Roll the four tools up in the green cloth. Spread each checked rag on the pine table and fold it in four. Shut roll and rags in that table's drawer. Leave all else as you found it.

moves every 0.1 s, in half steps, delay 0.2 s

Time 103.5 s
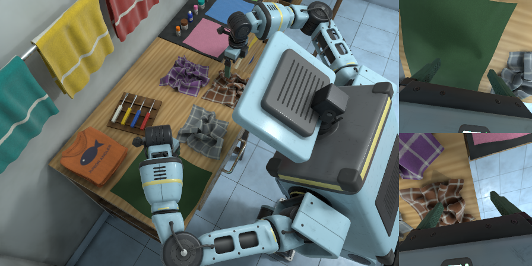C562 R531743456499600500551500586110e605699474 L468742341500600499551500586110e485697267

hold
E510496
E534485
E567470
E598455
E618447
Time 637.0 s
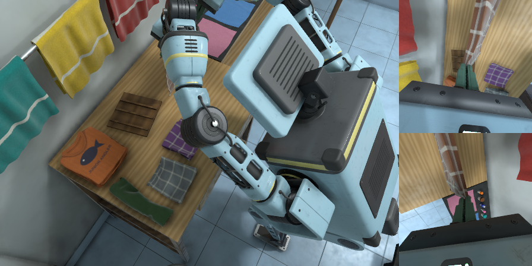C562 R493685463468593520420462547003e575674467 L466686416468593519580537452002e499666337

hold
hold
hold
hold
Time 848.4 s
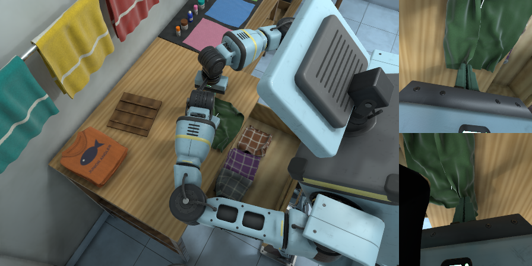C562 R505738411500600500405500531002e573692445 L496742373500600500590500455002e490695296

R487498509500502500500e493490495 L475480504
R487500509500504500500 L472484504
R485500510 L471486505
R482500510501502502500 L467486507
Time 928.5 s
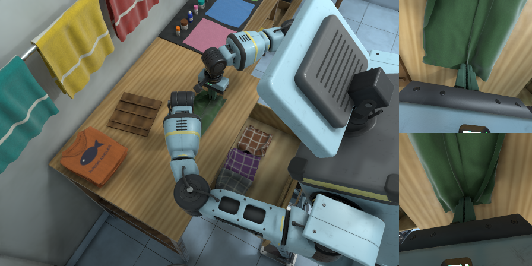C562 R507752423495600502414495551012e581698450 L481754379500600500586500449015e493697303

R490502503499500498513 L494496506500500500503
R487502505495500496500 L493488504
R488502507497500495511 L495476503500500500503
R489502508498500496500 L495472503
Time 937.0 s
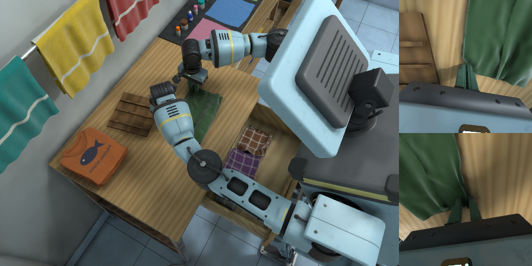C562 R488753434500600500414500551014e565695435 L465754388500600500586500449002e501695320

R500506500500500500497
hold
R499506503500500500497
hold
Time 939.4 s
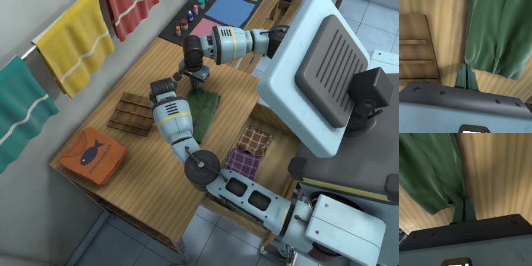C562 R492744432500600500414500551003e568691440 L468744387499600500586501449002e497690315

R570452462e546482546 L572446456
R578468455e549488544 L579468452
R571490459 L570490457e482500451
R560510465 L558508464
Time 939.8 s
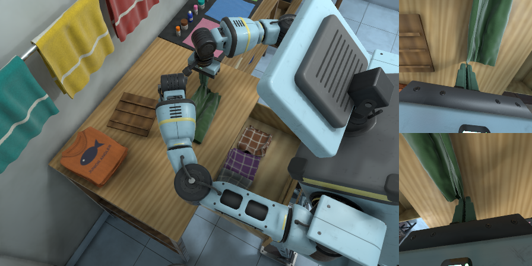C562 R506733424499600501414499551003e578688449 L482733378499600500586501449002e491688302

R554526470 L553524469
R551536472 L550536470
R541540475 L540540478
R529538482 L528542485
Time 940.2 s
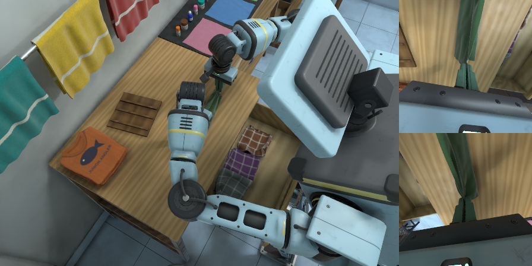C562 R517736418500600501414500551003e585691454 L493736371499600500586501449002e489691294

R519540489 L515544490
R512540493 L508544493
R507536496 L500538500
R502528499 L496534502
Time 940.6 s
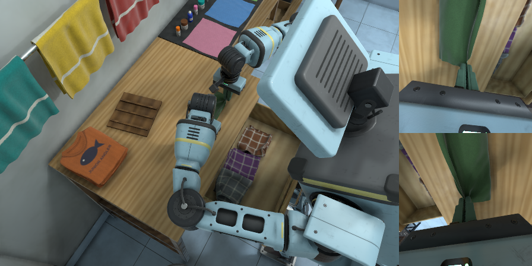C562 R523745414500600500414500551003e588696455 L499745368500600500586500449002e489696292

R500522500 L493526504
R498516501 L494520506
R496510502 L494514506
R496508502 L493510504
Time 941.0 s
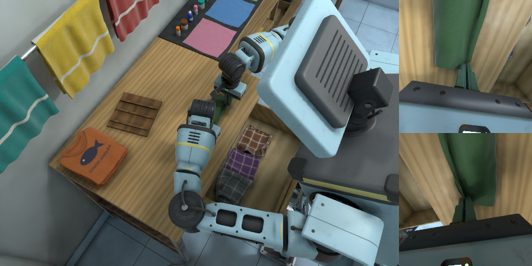C562 R523751414500600500414500551003e588699455 L498752369500600500586500449002e490700292

hold
hold
hold
R502500499500500500510e501492502 L502500499500500500508e499492498
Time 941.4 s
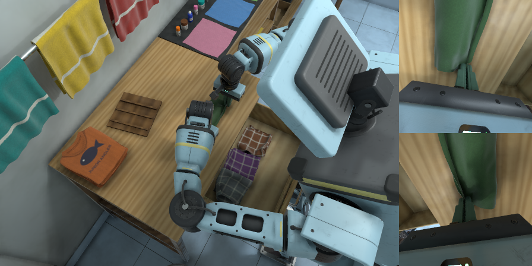C562 R523752414500600500414500551003e588699455 L497754369500600500586500449002e490700293

R504500498500500500515 L504500498500500500516
R507500496 L507500496
R511500494 L511502492
R516500491 L517500489
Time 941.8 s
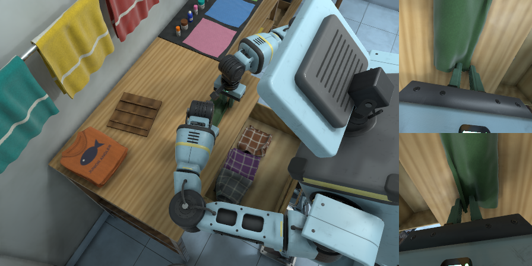C562 R524752414500600500414500551018e588698455 L498754369500600500586500449018e490699292

R521500488 L521500488
R523500488 L523498488
R518496488500500500510 L519496489500500500512
R509484495 L506484494
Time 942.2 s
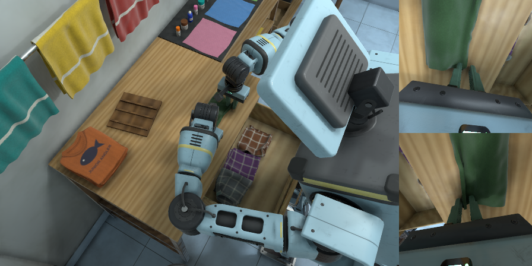C562 R528752412500600500414500551018e590699456 L502754366500600500586500449018e489700290

R497472504500500500511 L496470500500500500517
R489466508 L489462506
R485466510500500500509 L486464508500500500510
R476478518 L477476512
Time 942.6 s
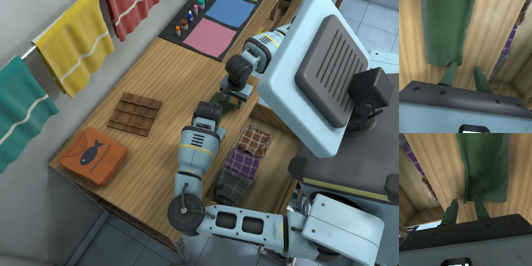C562 R527746412500600500414500551043e590697457 L501747366500600500586500449047e489697290

R466492525500500500508 L467488518500500500511
R455498531 L457496526
R452500533500500500509 L454498528500500500510
R458500527 L461498524
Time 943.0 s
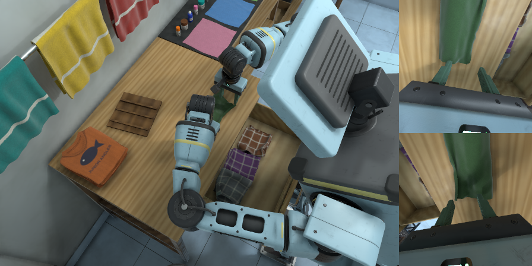C562 R519744418500600500414500551060e587695455 L494744371500600500586500449068e489695293

R471500518e484492491 L472498515
R485500510e494492497 L486500508
hold
R500500500 L500500500
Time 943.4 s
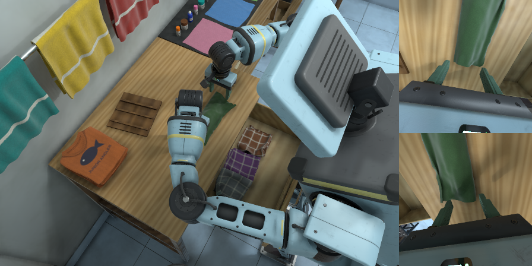C562 R514744421500600500414500551062e584694453 L488744374500600500586500449072e490694297

hold
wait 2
R500504500 L500506500
R498512501500500500497 L500514500
R498520501 L500522500
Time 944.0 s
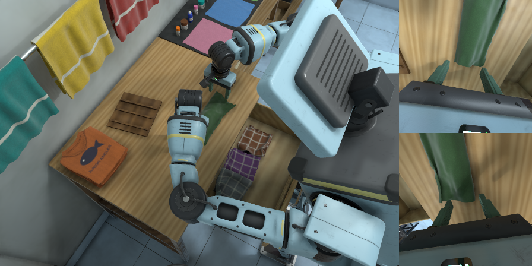C562 R514745422500600500414500551062e584694453 L488745374500600500586500449072e490695297

R498526501 L501528502500500500497e501508502
R498528501 L501532502e501508502
R498526501500500500496 L500530500
R498520501 L500524500
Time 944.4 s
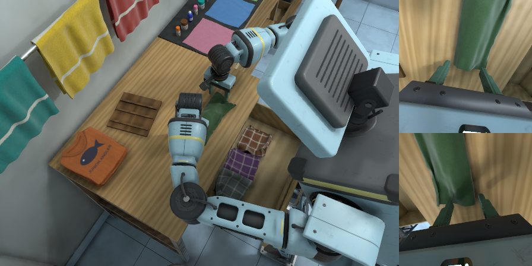C562 R514749422500600500414500551059e584697453 L489750374500600500586500449069e490697297

R500516500 L498516501
R500508500 L500508500
hold
hold
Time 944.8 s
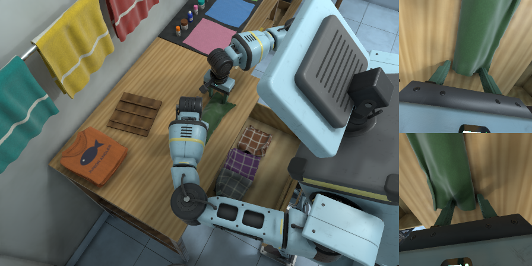C562 R513753422500600500414500551055e584698452 L488754374500600500586500449069e491698297

hold
R500500500500500500495 L500502500500500500495
hold
L500502500500500500495
hold
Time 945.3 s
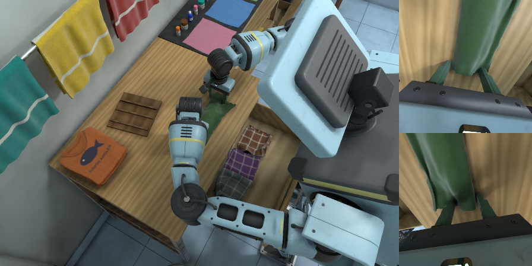C562 R513753422500600500414500551050e584698452 L489754374500600500586500449064e491698297

R500502500500500500495 L500502500500500500495
hold
L501502502500500500496
R498500501
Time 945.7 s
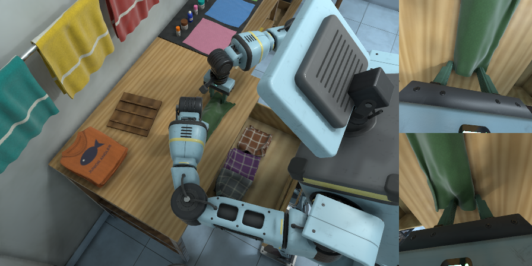C562 R513753422500600500414500551045e584698452 L489754374500600500586500449058e491698297

hold
hold
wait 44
R500500500500500500495 L498502501500500500495
hold
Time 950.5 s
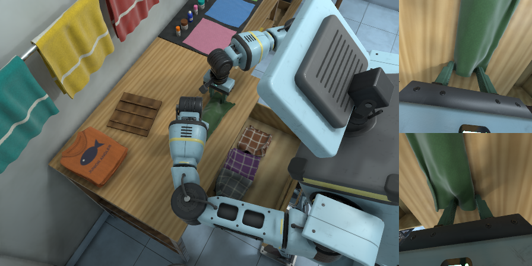C562 R513753422500600500414500551045e584698452 L489754374500600500586500449054e491698297

R500500500500500500497
L500500500501500502497
hold
hold
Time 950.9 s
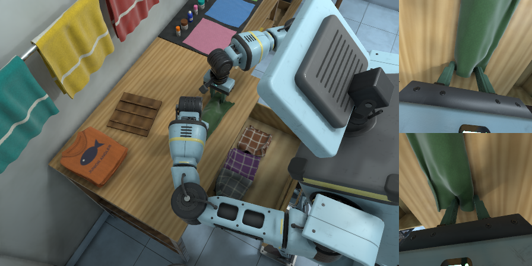C562 R513753422500600500414500551037e584698452 L489754374500600500586500449046e491698297

hold
R500502500500500500497 L500502500500500500495
hold
hold
hold
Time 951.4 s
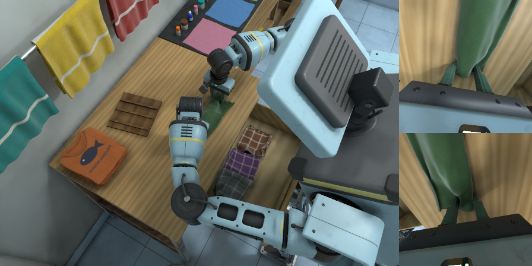C562 R513753422500600500414500551034e584698452 L489754374500600500586500449041e491698297

hold
hold
hold
hold
hold
hold
hold
hold
hold
hold
hold
hold
hold
R500500500
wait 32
R500500500500500500495 L500502500500500500495
hold
hold
L499502503500500500497
hold
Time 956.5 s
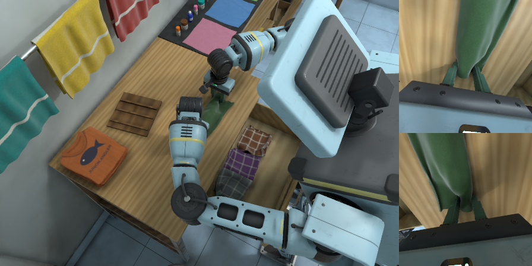C562 R513753422500600500414500551029e584698452 L489754374500600500586500449036e491698297

hold
hold
hold
hold
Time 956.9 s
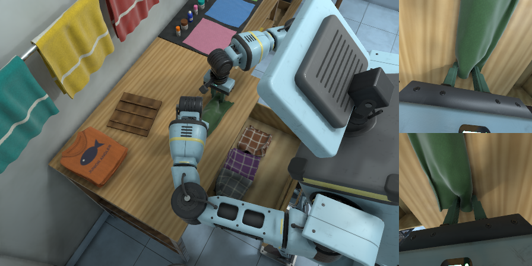C562 R513753422500600500414500551029e584698452 L489754374500600500586500449033e491698297

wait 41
R498502501500500500495 L500502500500500500495
hold
R499500498500500500495 L500502500500500500497
hold
hold
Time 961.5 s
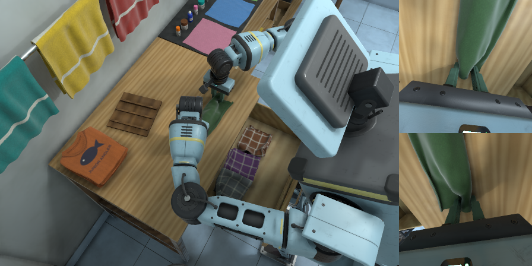C562 R513753422500600500414500551023e584698452 L489754374500600500586500449025e491699297

hold
R500502500500500500495 L498500501501500502495
hold
hold
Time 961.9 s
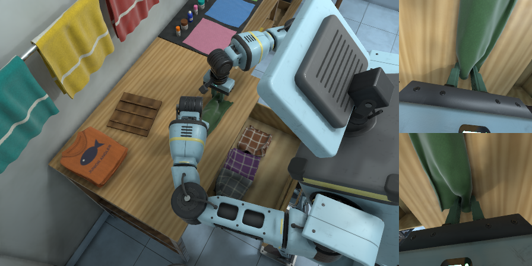C562 R513753421500600500414500551019e584698452 L489754374500600500586500449020e491698297

L500502500
hold
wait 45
R500500500500500500495 L500502500500500500495
hold
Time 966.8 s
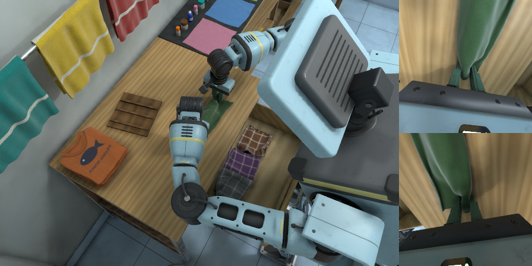C562 R513753421500600500414500551018e584698452 L489754374500600500586500449020e491698297

R498502501500500500497 L500502500500500500495
L498502501500500500497
hold
hold
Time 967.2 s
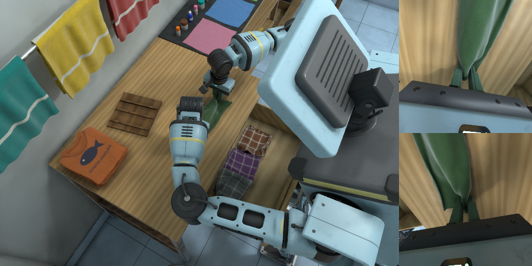C562 R513753421500600500414500551012e583698452 L489754374500600500586500449013e491699297

R500502500500500500497 L500502500500500500496
R500502500500500500505
R501502502500500500505 L500502500500500500497
hold
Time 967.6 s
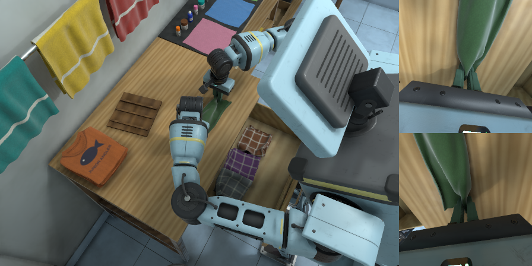C562 R513752421500600500414500551008e583698452 L489754374500600500586500449009e491699297

R499504503500500500505
L497500499
hold
hold
hold
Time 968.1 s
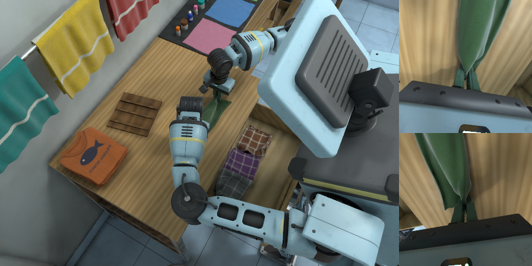C562 R513752421500600500414500551006e584698452 L489754374500600500586500449007e491699297

R500502500
hold
R501504502500500500505
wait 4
R500500500 L500498500
R500496500 L500494500
R500490500 L502488499
R502484499500500500505 L502482499
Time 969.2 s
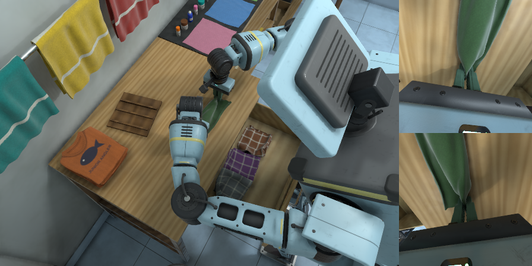C562 R513752421500600500414500551006e584698452 L489753374500600500586500449007e491698297

R502478499 L502478499
R502476499 L503476501
R502476499 L503476501
R502476499 L502476499
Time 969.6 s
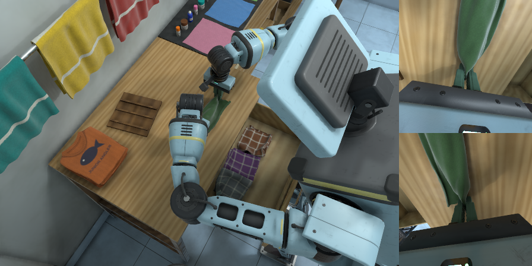C562 R514747421500600500414500551006e584696453 L489748374500600500586500449007e490696297

R502476499 L502478499
R501480497 L502480499
R501486497 L503484501
R502490499 L500490500
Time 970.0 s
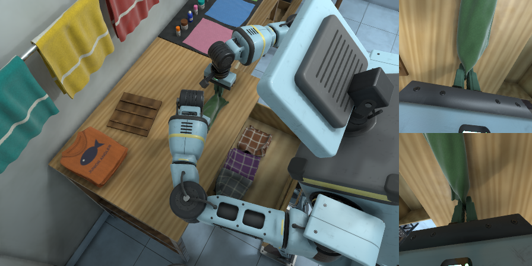C562 R514742421500600500414500551006e584694453 L490744374500600500586500449007e490694297

Re501492502 L500496500
hold
hold
hold
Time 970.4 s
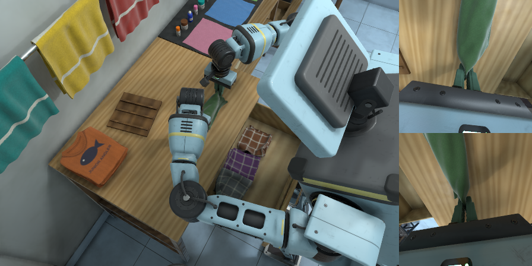C562 R514741421500600500414500551006e584693453 L490743374500600500586500449007e490694297

B496500500
R500500500 B484500500
B469500500
B455500499
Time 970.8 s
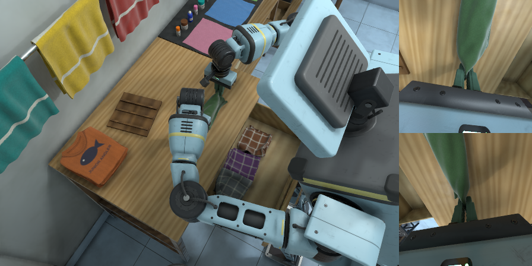C562 R517742419501600499414501551006e586693452 L493744373500600500586500449007e493694296

B448500499
B448500499
B454500500
B467501500
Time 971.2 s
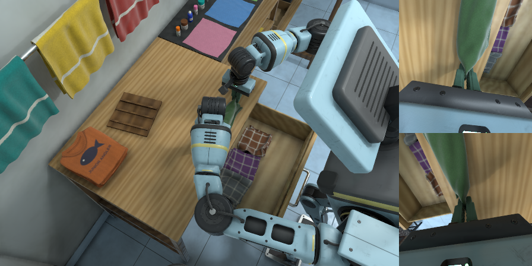C562 R535741409500600500414500551006e605693442 L511743363500600500586500448007e511694286

B483501500
hold
hold
hold
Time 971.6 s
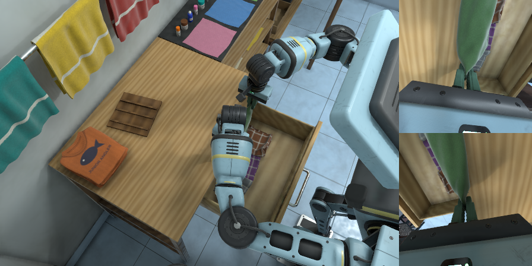C562 R544741404500600500414500551006e613693437 L520743358499600500586501449007e519694281

hold
hold
hold
hold
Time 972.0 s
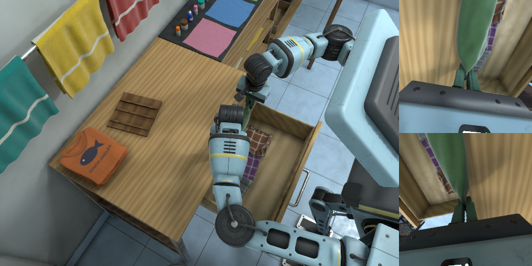C562 R543741405500600500414500551006e612693437 L519743358500600500586500449007e519694282

hold
R504498495 L504498495
R509498491 L509498491
R515498482 L515498482
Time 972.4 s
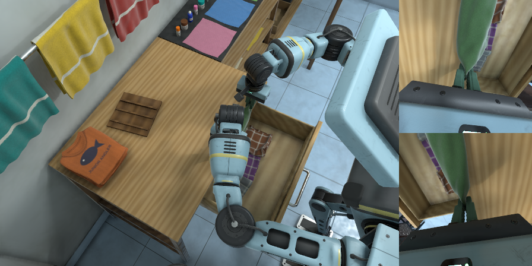C562 R543741404500600500414500551006e613693437 L519743358500600500586500448007e519694281

R521498477 L521498477
R528498471500498500500 L525498470500498500500
R530498468 L529498466
R532498467 L533498464
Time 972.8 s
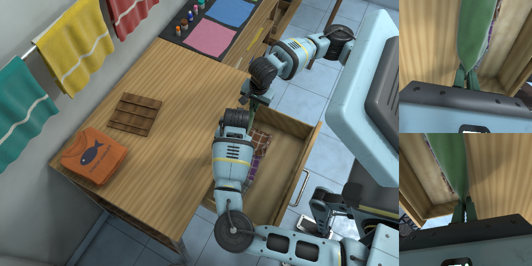C562 R548741399500600500414500551006e614694438 L523743353500600500586501449007e518694277

R534498466 L534498466
R532498467 L532498467
R531500469 L531500469499498498500
R532508471 L530508472
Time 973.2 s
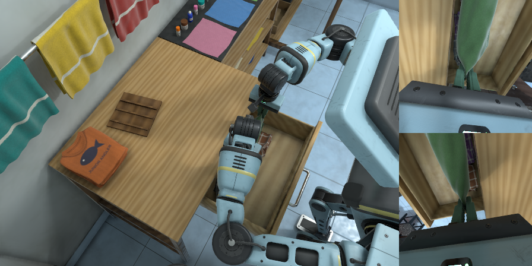C562 R555741392500600500414500551006e615694439 L531742346499600500586501449007e517696270

R532518471e505504502 L530516472e498506480
R533530473 L530528472e500510479
R531538474 L531540474
R525544479 L525546479
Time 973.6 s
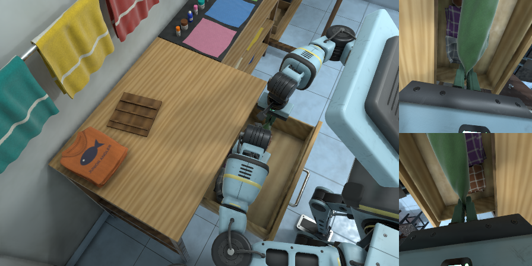C562 R562745386500600500414500551006e617696439 L537746339500600500587500450007e516697266

R519544485 L517544486
R511546492 L510546490
R507548496 L506548494
R504552498 L504550498
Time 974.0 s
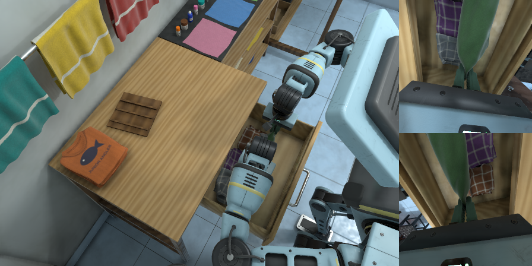C562 R566756382500600500414500551006e618702439 L542757336500600500587500450007e517703263

R502554499 L504554498
R504556498 L502556499
R504558498 L502558499
R502556499 L502556499e507522501
